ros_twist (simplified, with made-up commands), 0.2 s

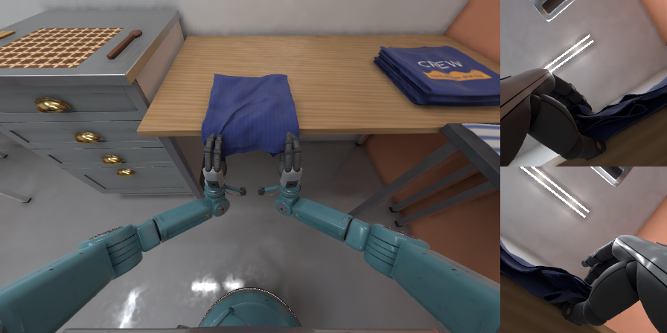R 571 -97 785, 81 11 58, -57 -8 82, 53, tips 15 18 124, 21 99 126, 4 72 125. L 571 84 784, 81 -11 57, 56 -8 -82, 42, tips 15 -16 125, 21 -70 126, 4 -75 125. Base. Head 0 55. Camera 253 0 1118, 57 0 -82, 0 -100 0

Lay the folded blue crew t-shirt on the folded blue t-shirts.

right_twist: {linear: {x: 0.000, y: 0.000, z: 0.000}, angular: {x: 0.00, y: 0.00, z: 0.00}}
right_gripper: {position: 0.049}
right_thumb: {thumb_x: 0.000, thumb_y: 0.000, thumb_z: 0.000}
right_index: {index_x: 0.000, index_y: 0.000, index_z: 0.000}
right_middle: {middle_x: 0.000, middle_y: -0.016, middle_z: 0.000}
left_twist: {linear: {x: 0.000, y: 0.000, z: 0.000}, angular: {x: 0.00, y: 0.00, z: 0.00}}
left_gripper: {position: 0.033}
left_thumb: {thumb_x: 0.000, thumb_y: -0.017, thumb_z: 0.000}
left_index: {index_x: 0.000, index_y: 0.016, index_z: 0.000}
left_middle: {middle_x: 0.000, middle_y: 0.016, middle_z: 0.000}
cmd_vel: {linear: {x: 0.000, y: 0.000}, angular: {z: 0.00}}
head: {pan: 0.00, tilt: 0.00}
